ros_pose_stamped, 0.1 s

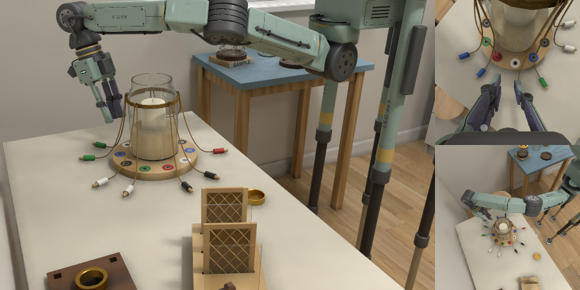R 803 -88 86, -22 26 -94, 75 66 0, 26. Base. Camera 965 988 522, -35 -83 -44, -92 38 2
pose: {position: {x: 0.8028, y: -0.0878, z: 0.0855}, orientation: {x: -0.408, y: -0.897, z: -0.071, w: 0.156}}
gripper: {position: 0.0257}
base: {forward: 0.0000, left: 0.0000, turn_left: 0.000}

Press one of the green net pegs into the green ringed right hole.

pose: {position: {x: 0.8422, y: -0.0560, z: 0.0755}, orientation: {x: -0.286, y: -0.957, z: -0.018, w: 0.054}}
base: {forward: 0.0000, left: 0.0002, turn_left: 0.000}
